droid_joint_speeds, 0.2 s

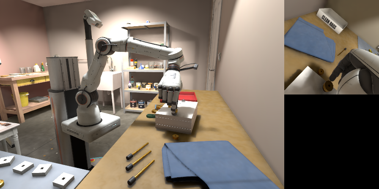R joints -21 20 84 -67 99 73, 644 80 118, -1 0 -100, 25 -97 0, 26, tips 21 34 176, 21 100 178, 9 62 105, -14 57 94, -30 55 85. Torso joints 375. Base. Camera 931 -649 385, -54 81 -24, 84 55 -2

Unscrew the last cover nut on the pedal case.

[0.02, 0.00, 0.00, 0.00, -0.01, -0.01, 0.81, 0.000, 0.000, 0.000, 0.002, -0.005, -0.002, 0.000, 0.000, 0.000, 0.000, 0.000, 0.000, 0.000, 0.000, 0.000, 0.000, 0.000, 0.000, 0.00]
